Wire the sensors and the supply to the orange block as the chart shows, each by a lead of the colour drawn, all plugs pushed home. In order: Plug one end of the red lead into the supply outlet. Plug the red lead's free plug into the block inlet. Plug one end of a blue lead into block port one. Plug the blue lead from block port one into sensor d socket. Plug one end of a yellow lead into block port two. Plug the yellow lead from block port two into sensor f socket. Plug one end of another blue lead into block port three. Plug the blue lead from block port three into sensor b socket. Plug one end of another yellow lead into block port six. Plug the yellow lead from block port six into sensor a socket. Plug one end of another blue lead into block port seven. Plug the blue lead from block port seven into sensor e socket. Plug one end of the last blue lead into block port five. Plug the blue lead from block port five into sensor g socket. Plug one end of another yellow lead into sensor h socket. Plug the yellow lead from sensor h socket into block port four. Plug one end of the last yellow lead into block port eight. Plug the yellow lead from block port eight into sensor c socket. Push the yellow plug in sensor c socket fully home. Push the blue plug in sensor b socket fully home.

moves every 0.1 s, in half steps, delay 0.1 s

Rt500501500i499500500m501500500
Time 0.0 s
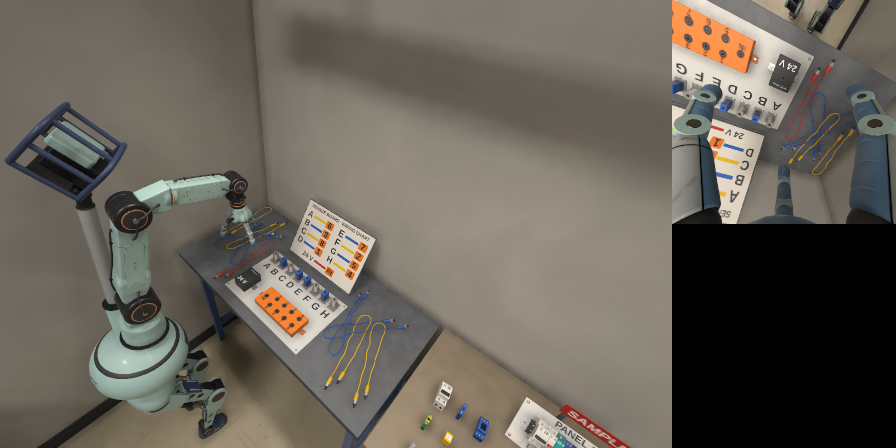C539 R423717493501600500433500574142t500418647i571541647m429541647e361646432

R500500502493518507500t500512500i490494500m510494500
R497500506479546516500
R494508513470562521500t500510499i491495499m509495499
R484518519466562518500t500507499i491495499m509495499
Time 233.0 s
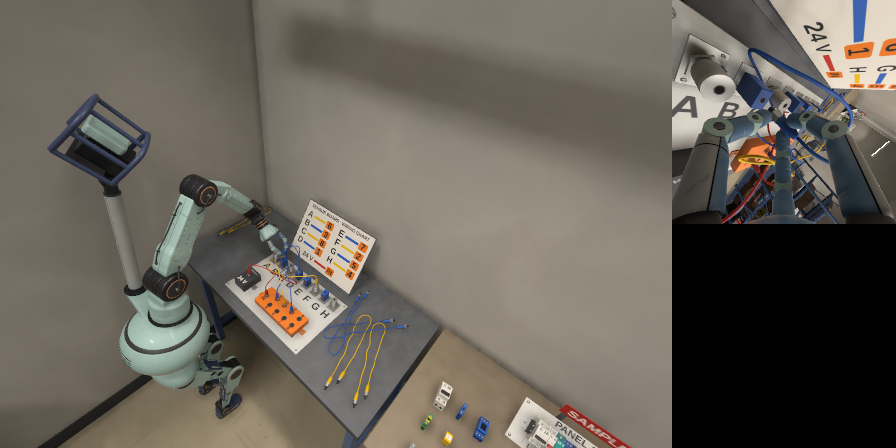C539 R459767519561570462557429460019t500475647i513505646m487505646e390662489

R496508509498500500500
R496510511496500499500
R496508511496500499500
R497508506
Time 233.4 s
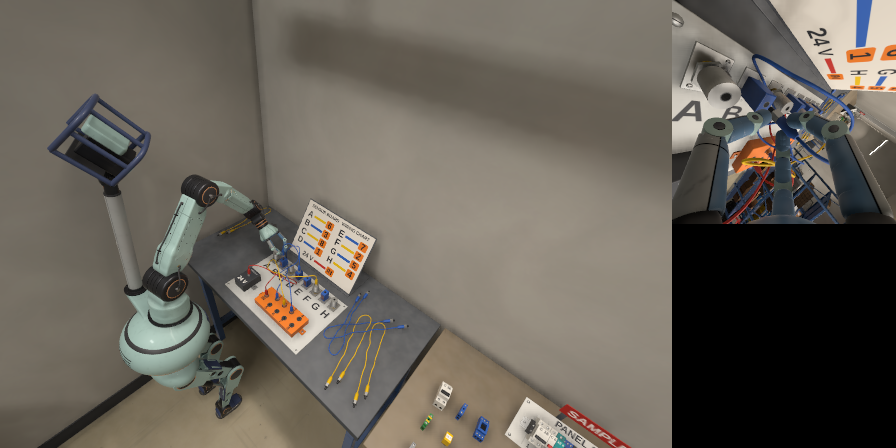C539 R458768522561569460557427461019t500475647i513505646m487505646e391664491

R500508500
R500508498
R503508496
R503506494
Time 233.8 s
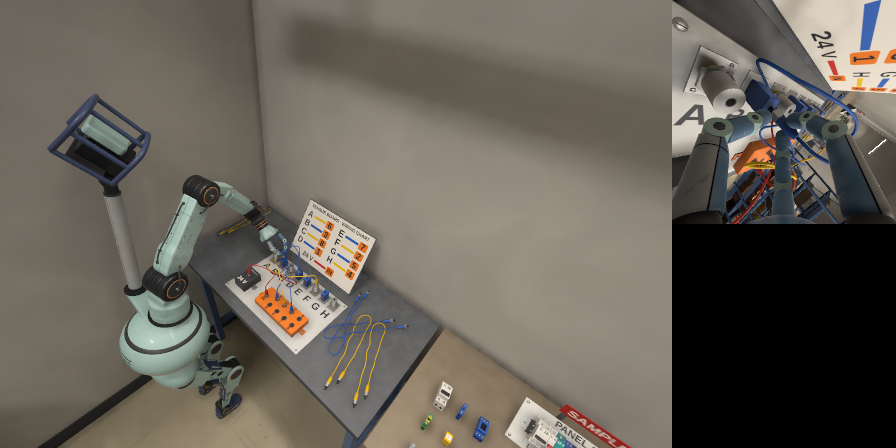C539 R458770521561569460557427461019t500475647i513505646m487505646e391665492

R501506494
R500506498
R500506502
hold
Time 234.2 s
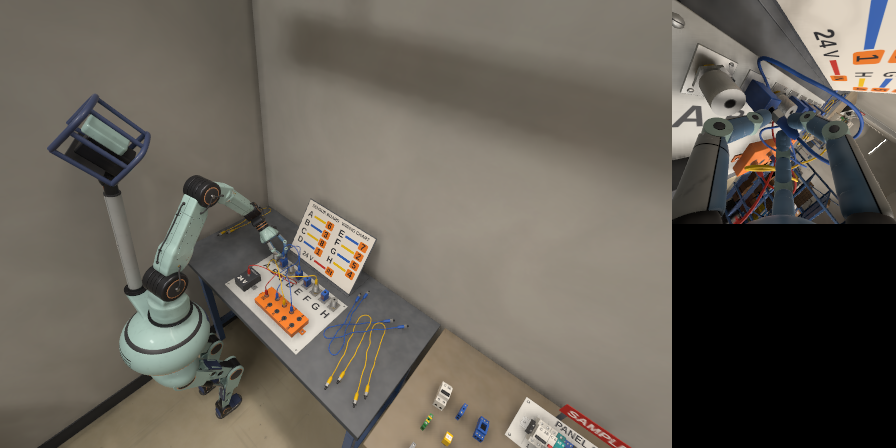C539 R458771521561569460557427461019t500475647i513506646m488506646e391666493

hold
hold
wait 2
R498504500
R498508500
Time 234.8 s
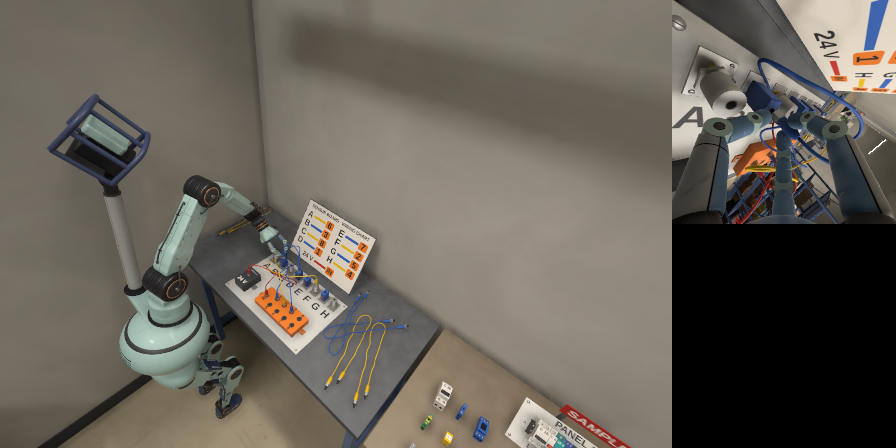C539 R458771521561569460557427461020t500475647i513507646m488507647e391666493

R498512502
R500512502
hold
hold
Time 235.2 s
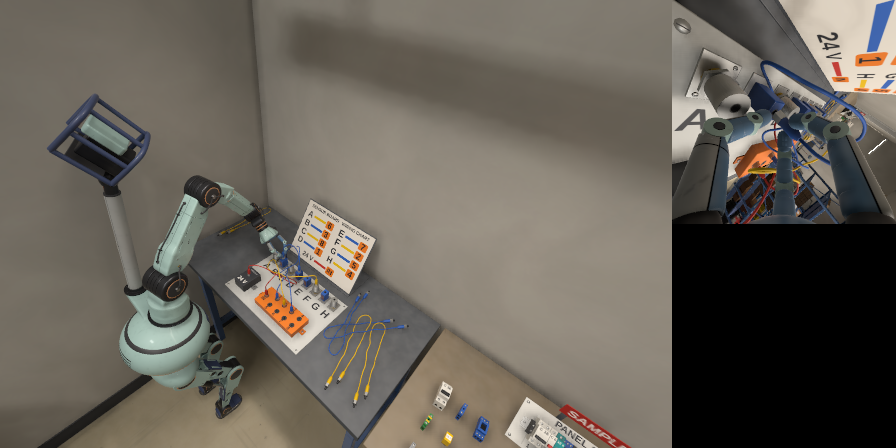C539 R458772521561568460556427461021t500475647i513508646m488508647e392666493

R500506498500500500500
hold
R500506500
hold
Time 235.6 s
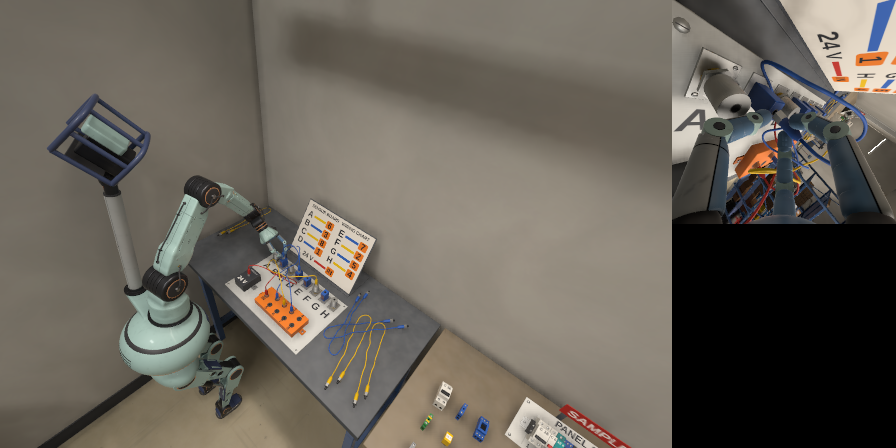C539 R458773521561568460556427461021t500475647i513508646m488508647e392666493

hold
R500502500502500502500i495498498m504498498
R502498500503500507500i499500500m501500500
R502496498512500523500t500498500i502501500m498501500
R503494496525500539500t500495500i504503500m497502500
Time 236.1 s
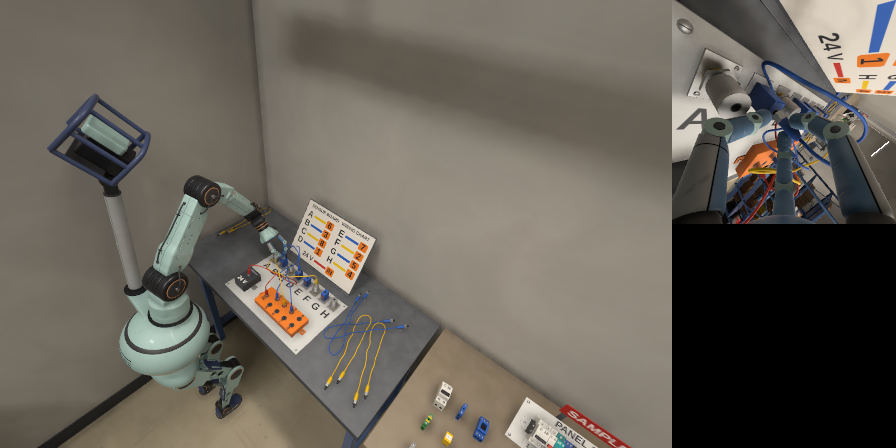C539 R458772521558572462559430460022t500475647i513508647m487509647e392666493

R507492493535502551500t500496500i504503500m496502500
R511492494540502558500t500501500i503502500m497502500
R515492495540500558500
R517494495537500554500i505502500m495503500
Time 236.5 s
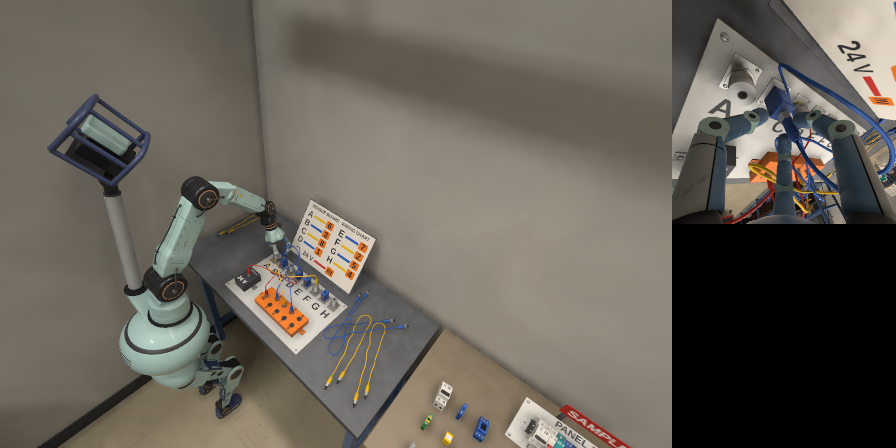C539 R459772520520597486580476446029t500473647i517511647m483511647e396660479

R515496497528500538500
R511500498518500524500t500501500
Rm498500500
R500500500
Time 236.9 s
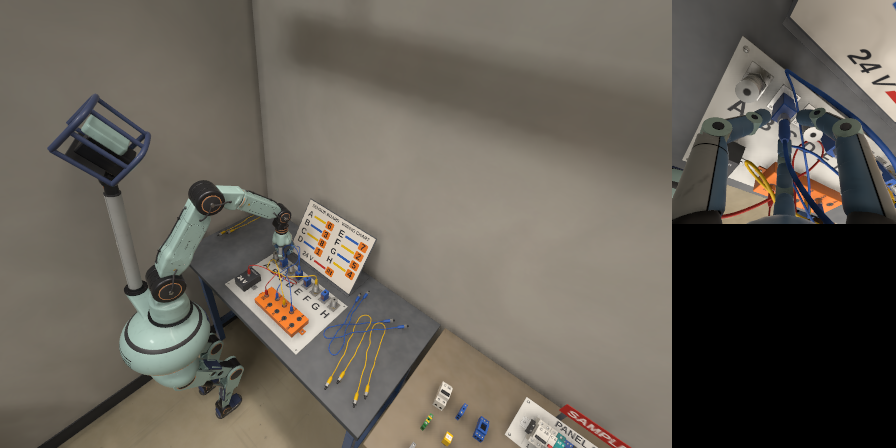C539 R460771520500600500583500444035t500474647i522513647m479513647e401661477

hold
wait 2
R499500496t500506500i495497500m505497500
R497500493
R499502494t500506500m505497500
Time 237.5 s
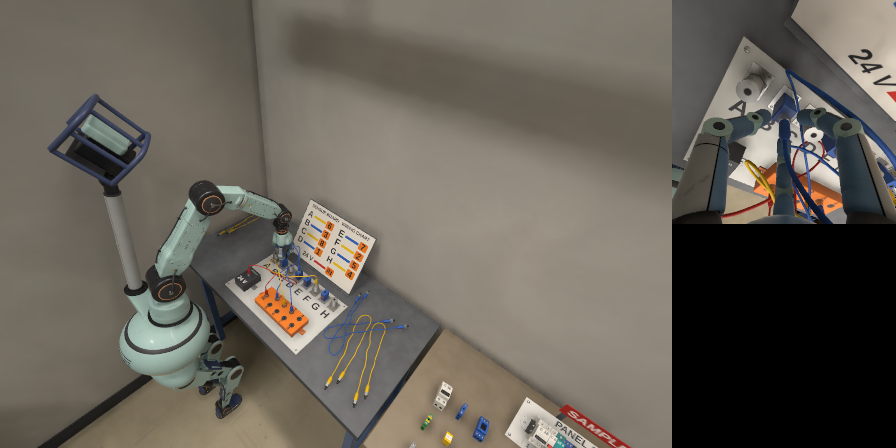C539 R460771519500600500583500444030t500477647i520512647m480511647e401661476

R500502498t500506500i495497500m505497500
R500502500t500506500i495497500m505497500
Rt500506500i495497500m505497500
R500502500t500506500i495497500m506497500
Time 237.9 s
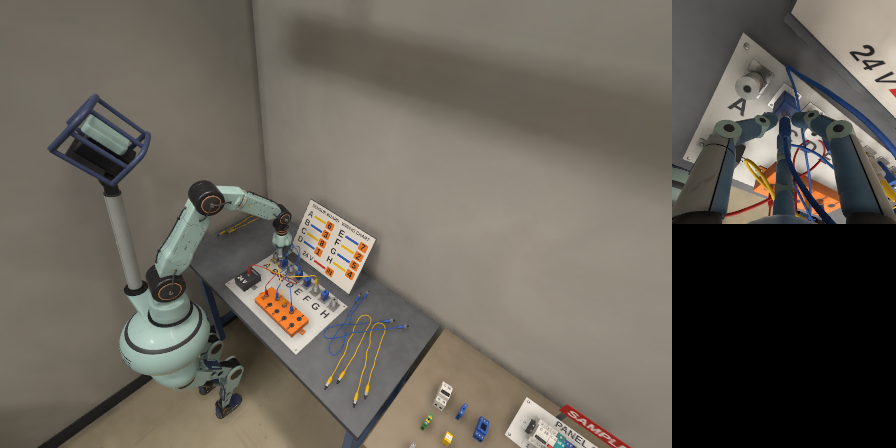C539 R460772519500600500583500444016t500485647i514509647m486508647e401661476

R500504500t500506499i495497499m506497499
R499506504492500499500t500501499i499499499m504498499
R499508508484500497500t500513492i483490489m517490489
R501514508486500497500t500525484i469482475m530482475
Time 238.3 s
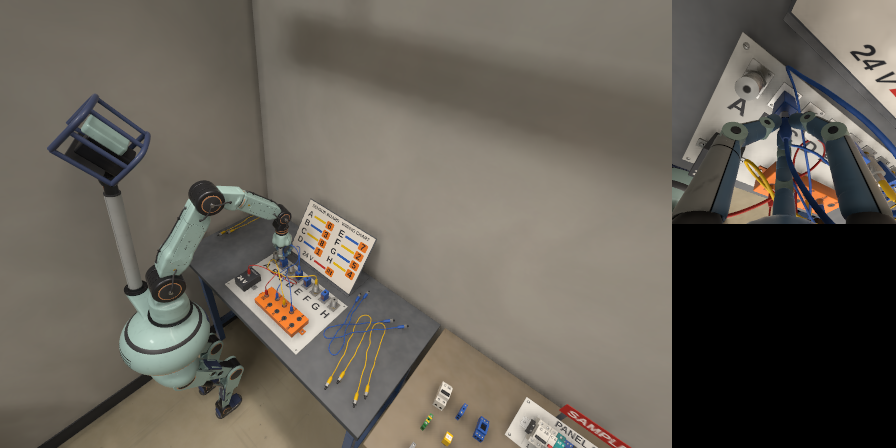C539 R460772519501600498583498444010t500488647i513508648m489507648e401661477

R499516504t500533476i461477462m538478461
R500518498t500531477i462477463m537478463
R501520496t500530478m537479464
R500522498500500502500i462477464
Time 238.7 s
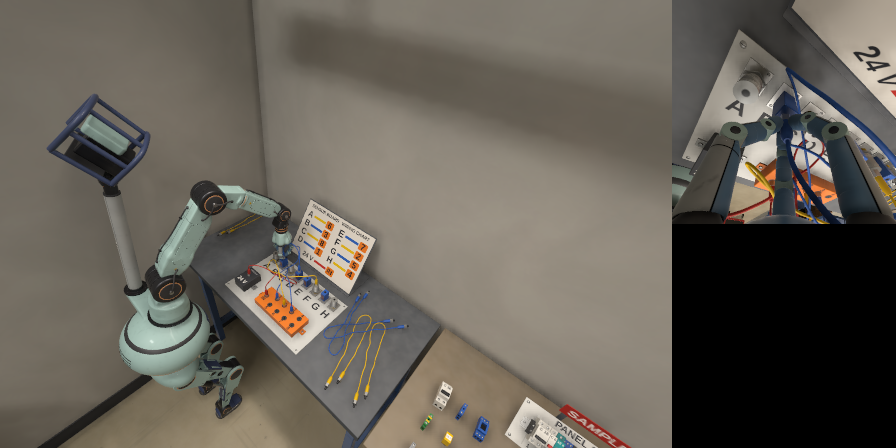C539 R460773520502600492583494444006t500491645i511508646m491505646e402663479

R500520500
R500516500
hold
R500514500
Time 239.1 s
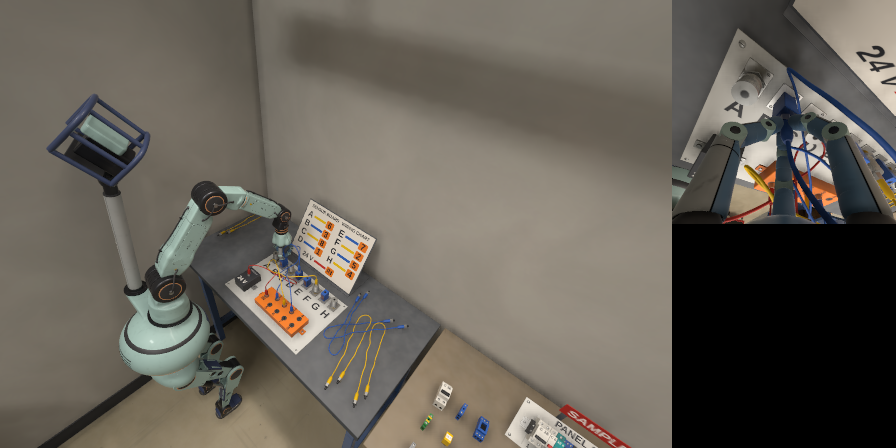C539 R460774520502600492583494444006t500491645i511508646m491505646e403663480

R500510500
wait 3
R500506500t500516490i478487485m522488485
R500504500t500499500i499500500m501500500
R500502500t500498500i501501500m498501500
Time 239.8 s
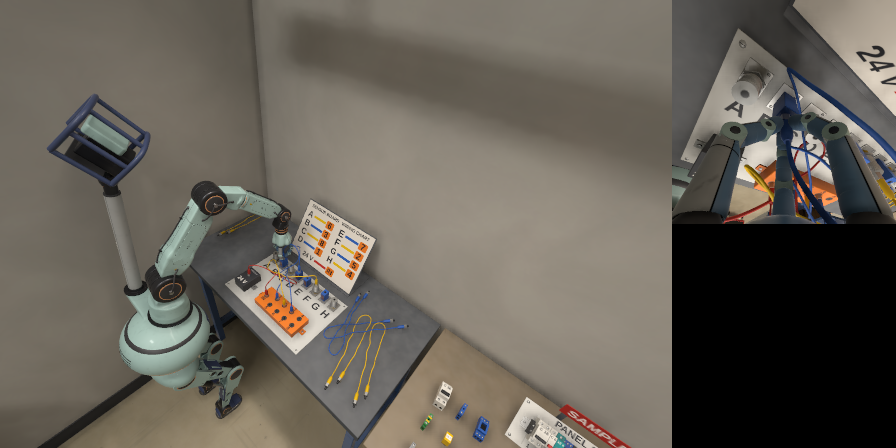C539 R460774520502600492583494444007t500490645i512508646m490505646e402663479

R500500500t500496500i503502500m497502500
R500498500t500492500i506503499m493504499
R500492500t500491501i507503500m492504500
R500474500i504501500m494503500
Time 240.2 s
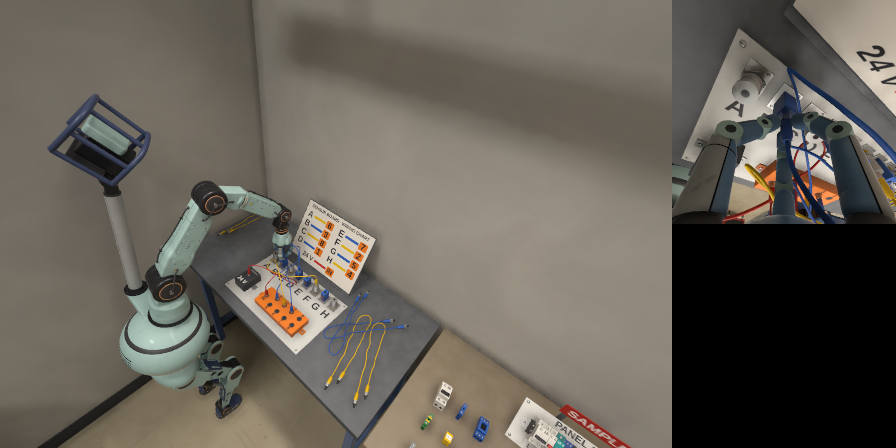C539 R460774520501600492583494444019t500484645i516511646m485508646e402663479

R500452500m498502501
R500424500
R497400504500498502500
R485392514499492506500
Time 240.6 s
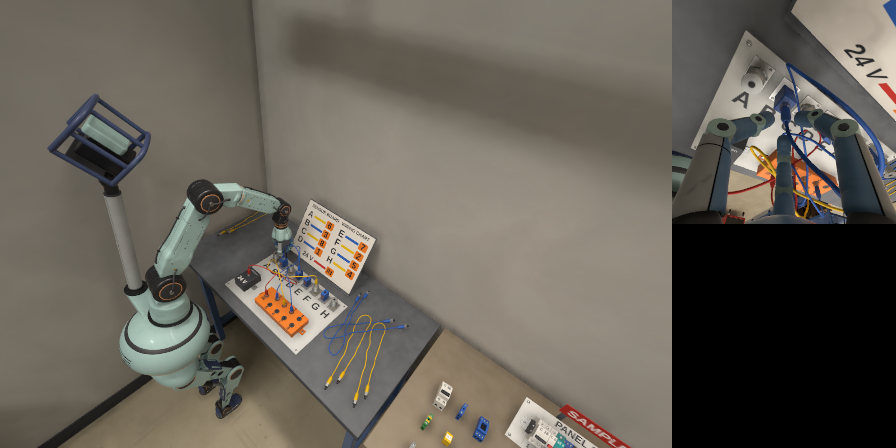C539 R460760520501600492583494444027t500479646i519511646m481511647e397659475

R471398527500484512500
R446434551500474522500
R421474575498466530500
R409498587498466530500
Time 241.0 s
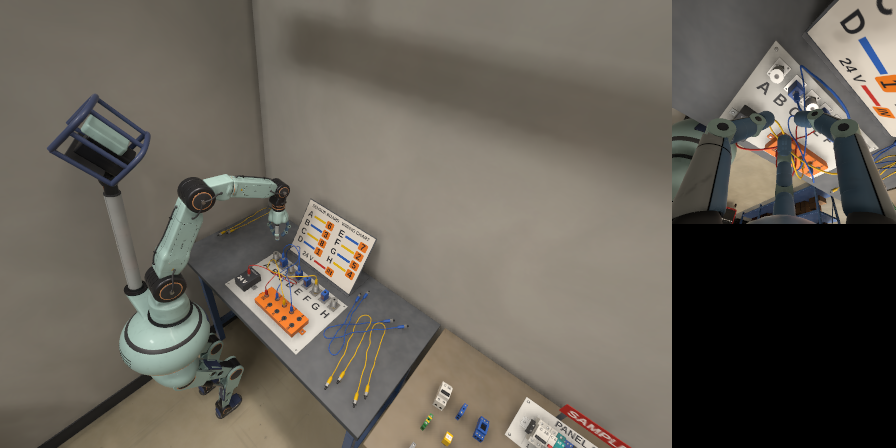C539 R450742528491599491590504457027t500479646i519511646m482511647e395658477

R407506586501468527500
R404508588503470525500
R405508586503472525500
R404508588503472525500
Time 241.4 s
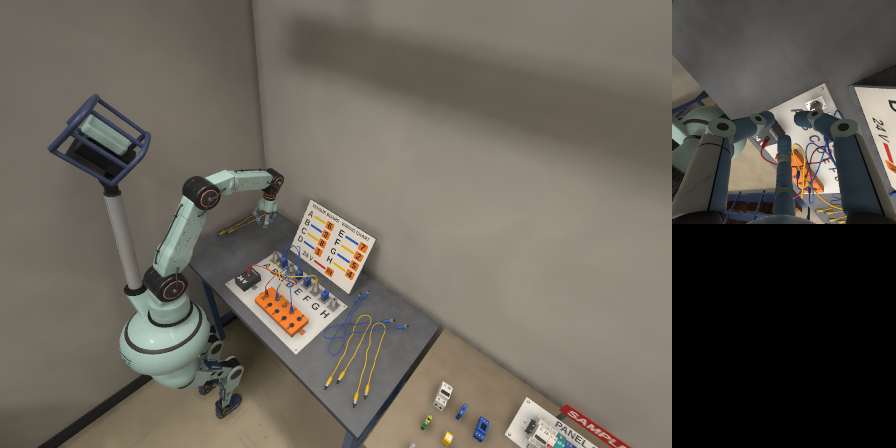C539 R432742544477597488595520477027t500479646i519511646m482511647e394662485

R406510588503472525500
R407516586503470525500
R409522585505468525500
R414534582505468525500
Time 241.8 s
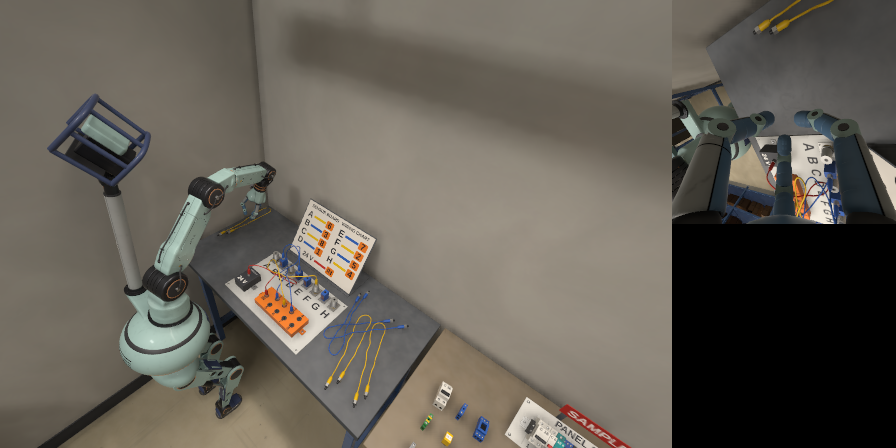C539 R411744563464592483593537498027t500479646i519511646m482511647e393671498

R421550575505468527500
R431570563505468527500
R444584551505470525500
R458592539505472525500
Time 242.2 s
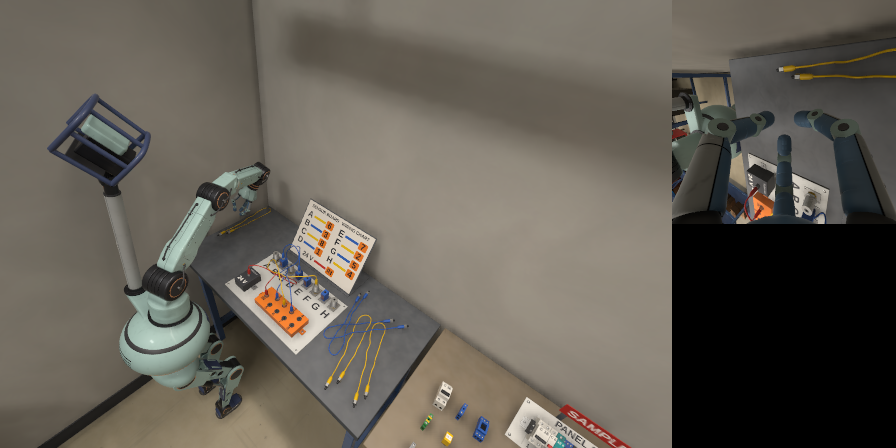C539 R393754578452584475582553522027t500479646i519511646m482511647e392688514

R469594527506474523500
R479580514503482515500
R487560506
R492542501
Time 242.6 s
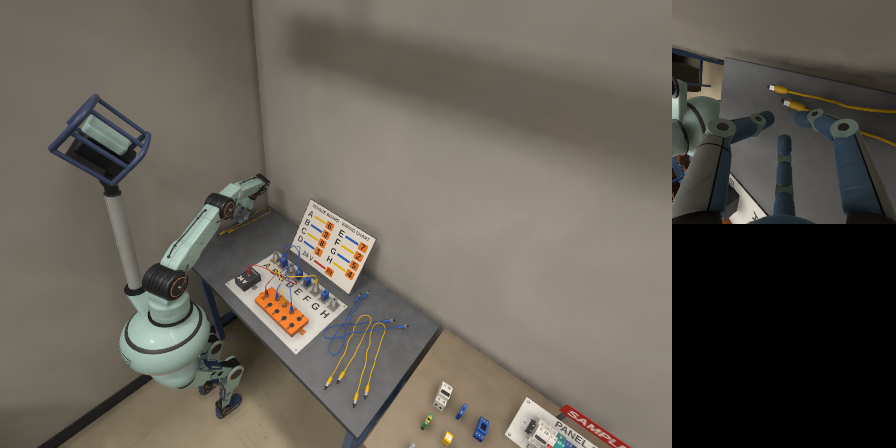C539 R385775585445576467566564538027t500479646i519511646m482511647e392709525

R496528499
R500514500
hold
hold
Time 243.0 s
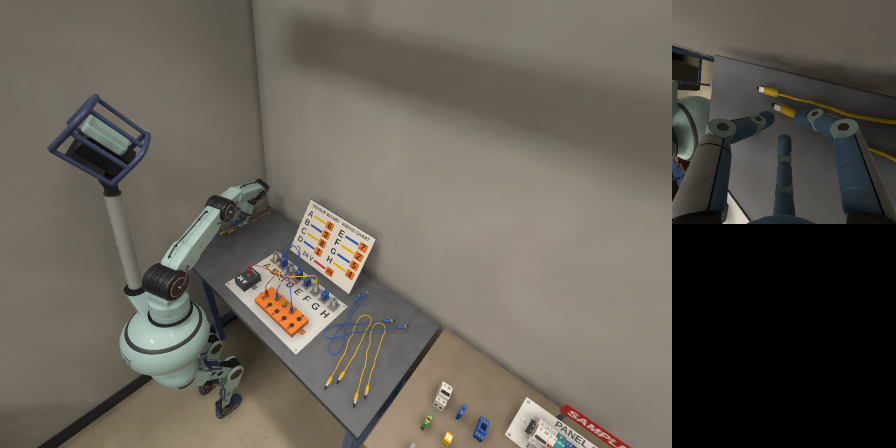C539 R385780585445577467566564538027t500479646i519511646m482511647e392710526

hold
hold
R482516487
R466532475500498500500
R473534481
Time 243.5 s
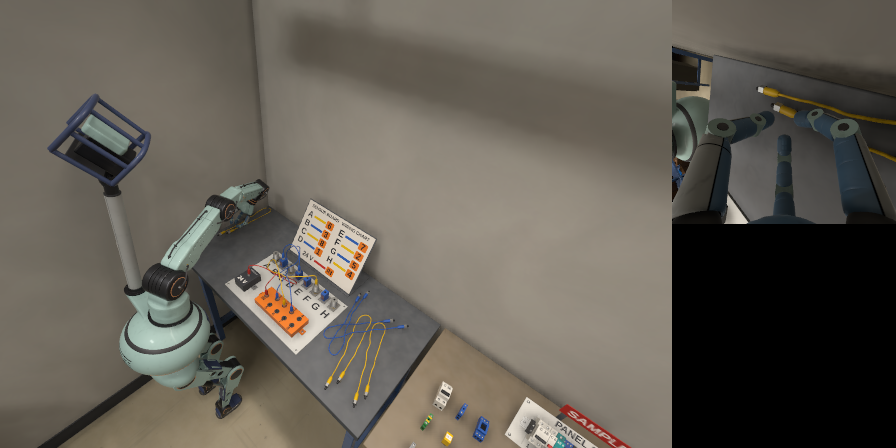C539 R382782583445577467566564538027t500479646i519511646m482511647e390706525

R487528494
R494524499
R496520499
R496516497
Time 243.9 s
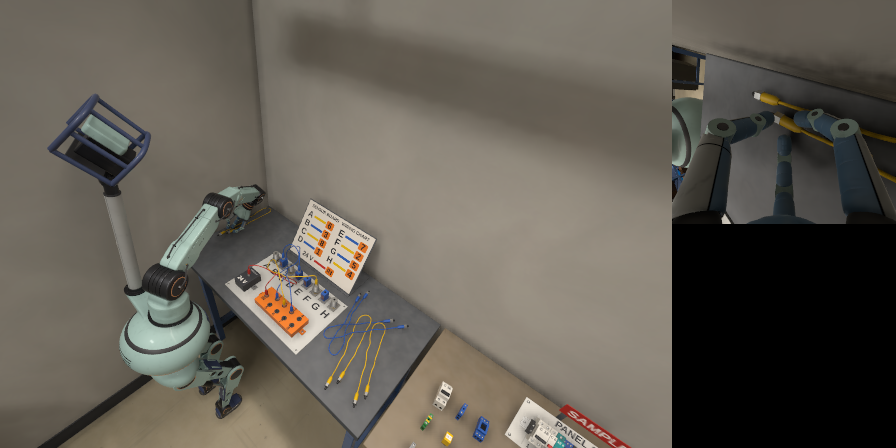C539 R379788581445577467566564539027t500479646i519511646m482511647e390707525

R498512498
Ri500501501
Rm498502501
R498506500m498503501
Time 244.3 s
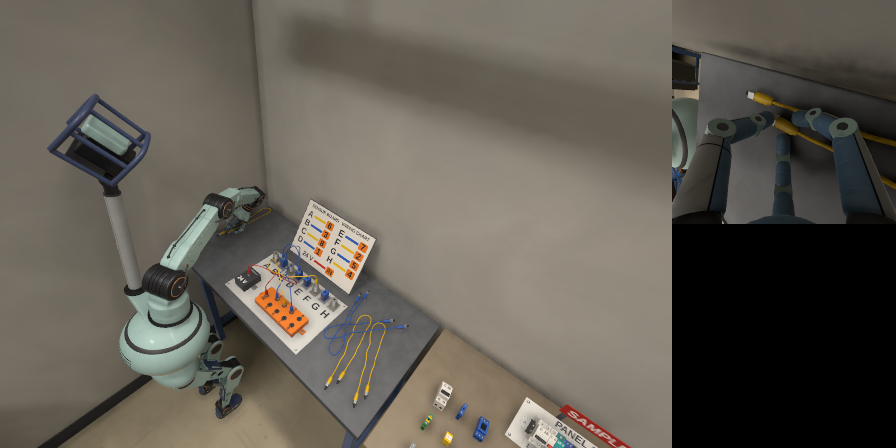C539 R379790581445577467566564539024t500479646i518508645m483508645e390707525

Ri501504502m498504501
Rt500497501i490497501m510496501
Rt500497500i485494495m515494495
Rt500497500i487495495
Ri491500496m509500496
Ri492502497
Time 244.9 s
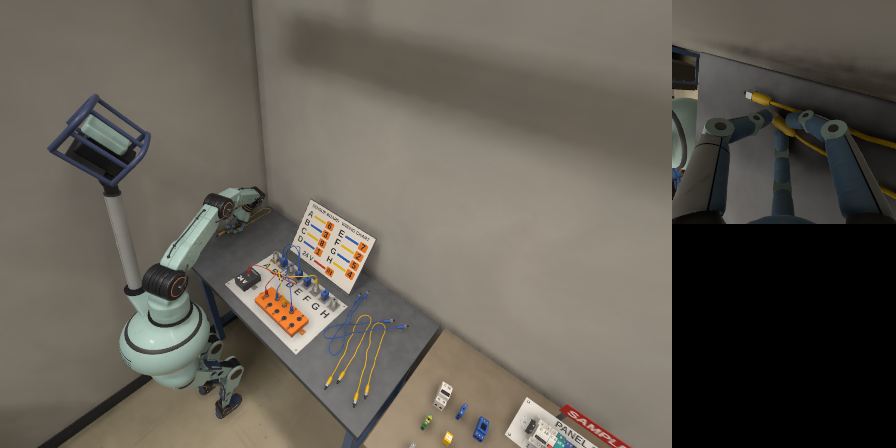C539 R379791581445577467566564539018t500476647i512503645m487503645e390708525

hold
Rm508501497
hold
hold
hold
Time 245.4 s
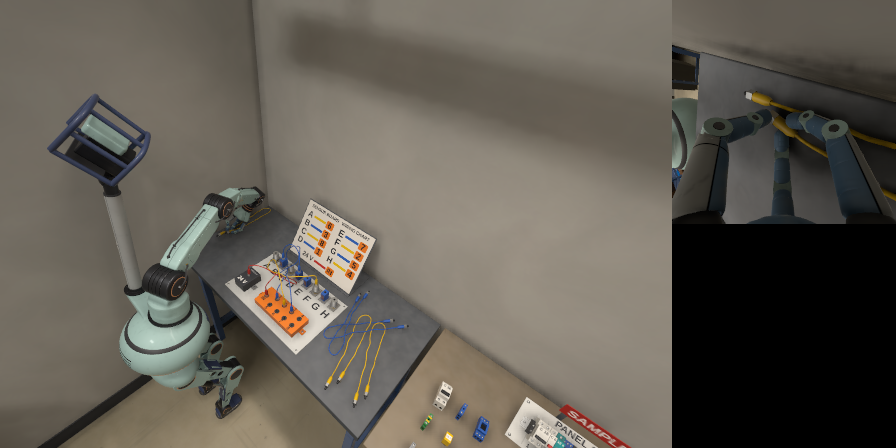C539 R379790581445577467566564539018t500475647i512504645m487504646e390707525

hold
hold
R505492497
R510482492
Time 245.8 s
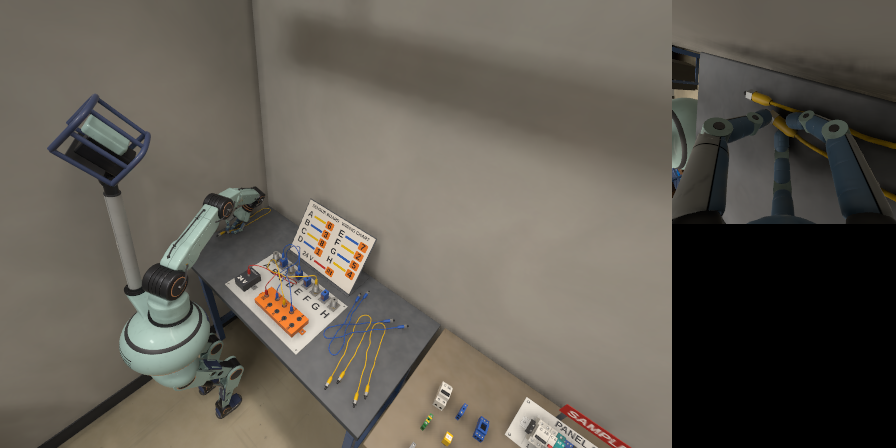C539 R379790581445577467566564539018t500475647i512504645m487504646e390707525

R515466484
R520452477502500502500
R526432470507500507500
R532416461512500512500
